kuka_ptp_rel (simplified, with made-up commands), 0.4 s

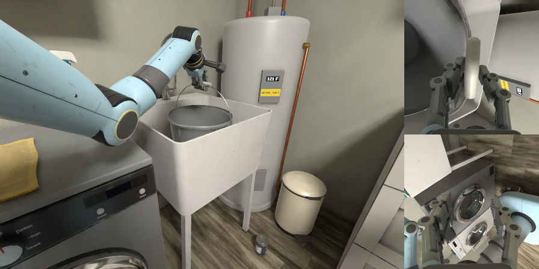R joints 41 12 66 62 -104 20, 568 -170 717, -6 77 -63, -25 -63 -74, 56. L joints 53 25 74 10 -71 89, 745 496 889, 72 27 -64, 66 2 75, 18. Torso joints 293. Head 37 24. Camera 154 56 1000, 73 55 -41, 60 -80 0

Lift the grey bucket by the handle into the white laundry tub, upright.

R: PTP_REL {A1 -0.06, A2 -0.02, A3 0.11, A4 0.01, A5 -0.02, A6 0.02}
L: PTP_REL {A1 0.17, A2 0.31, A3 0.76, A4 0.21, A5 -0.71, A6 0.10}
L: GRIP(70.0)
